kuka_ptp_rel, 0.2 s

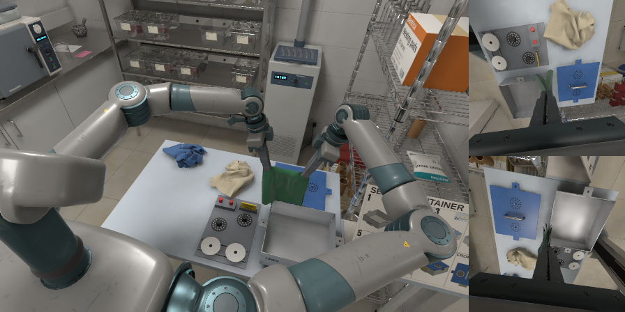R joints 87 57 -72 90 103 -96 -56, 626 -365 257, -1 29 -96, -100 -2 1, 3. L joints 103 -6 -98 67 111 -70 -18, 623 -229 256, 1 -29 -96, 100 1 0, 4. Torso joints 763. Base. Camera -52 -285 912, 71 19 -68, 27 -96 2

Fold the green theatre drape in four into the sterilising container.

R: PTP_REL {A1 -0.54, A2 0.96, A3 0.32, A4 -2.62, A5 -0.36, A6 -0.62, A7 -3.59}
R: GRIP(3.3)
L: PTP_REL {A1 -1.06, A2 -3.86, A3 0.54, A4 -5.72, A5 -0.25, A6 -1.01, A7 -1.58}
